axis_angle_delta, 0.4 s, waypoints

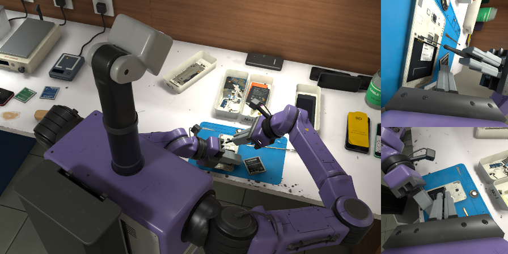R 481 -33 76, -16 69 -71, 98 22 0, 7. L 442 -57 33, 57 -67 -47, 23 -42 88, 0. Base. Camera -346 -445 1165, 54 39 -75, 58 -81 0

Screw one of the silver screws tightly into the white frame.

right position: 0.1 -0.1 -0.5; gripper: 0.0
left position: 0.0 0.0 0.0
base: 0.0 0.0 0.0
